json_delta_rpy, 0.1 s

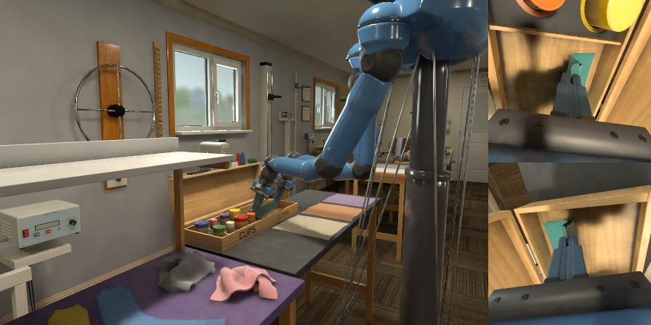R 452 -358 71, 38 -14 -91, -85 32 -41, 2. L 525 -170 70, 38 -15 -92, 85 -33 40, 2. Base. Camera 236 1239 441, 23 -97 -12, -97 -23 -1

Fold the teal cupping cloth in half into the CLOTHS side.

{"right": {"position": {"x": -2.9, "y": 1.5, "z": -4.1}, "grip": 0.00}, "left": {"position": {"x": -3.7, "y": 1.6, "z": -4.0}, "grip": 0.01}}
